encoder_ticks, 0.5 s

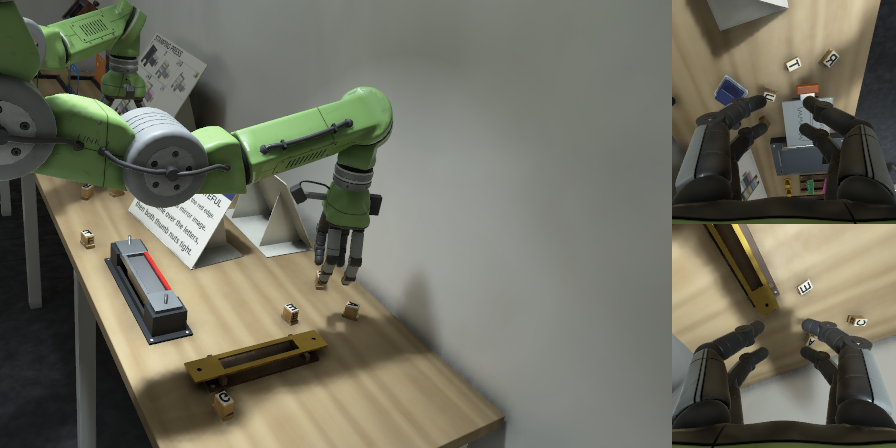R joints 10 0 60 44 130 134 66, 541 -278 140, -1 0 -100, 58 82 -1, 40, tips 18 -28 146, 18 28 147, -18 28 147, -18 -28 147. L joints 26 4 63 34 136 125 92, 519 409 134, 0 0 -100, -95 31 0, 40, tips 18 28 146, 18 -28 147, -18 -28 147, -18 28 147. Torso joints 782. Base. Camera -80 -794 600, 69 59 -43, 70 -69 18
2161,2052,2736,2550,3532,3570,2799,40,18,-28,146,18,28,147,-18,28,147,-18,-28,147,2341,2088,2765,2435,3595,3472,3094,40,18,28,146,18,-28,147,-18,-28,147,-18,28,147,782,0,0,2048

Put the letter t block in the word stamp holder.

2146,2255,2557,2393,3665,3347,2345,40,18,-28,146,18,28,147,-18,28,147,-18,-28,147,2289,1962,2705,2579,3636,3408,3386,40,18,28,146,18,-28,147,-18,-28,147,-18,28,147,782,0,0,2048
